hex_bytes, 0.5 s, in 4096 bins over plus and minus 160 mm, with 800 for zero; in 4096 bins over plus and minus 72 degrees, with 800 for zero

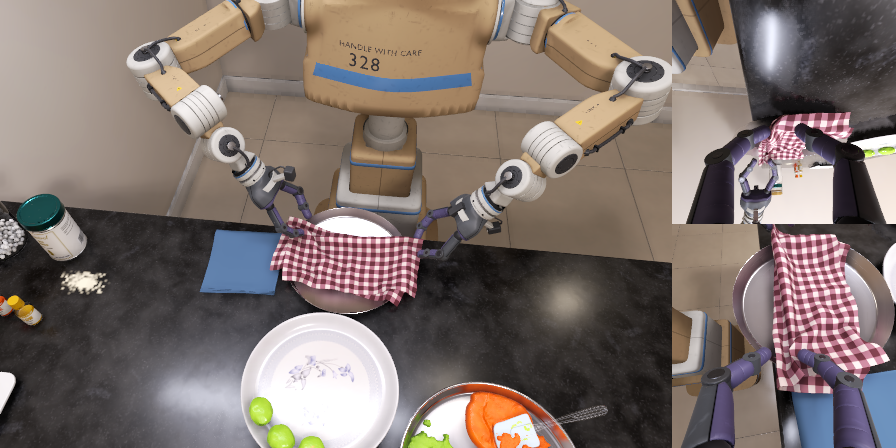R -73 821 604, 59 79 -17, -29 0 -96, 30, tips 0 -23 146, 0 24 147. L 173 822 546, -63 77 -5, 7 -1 -100, 27, tips 0 20 146, 0 -24 146. Camera 867, 0 81 59, 100 0 0

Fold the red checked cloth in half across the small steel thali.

7DD7F47AC800800800BA980080080080080080081C7F47A2800800800BA8800800800800800800
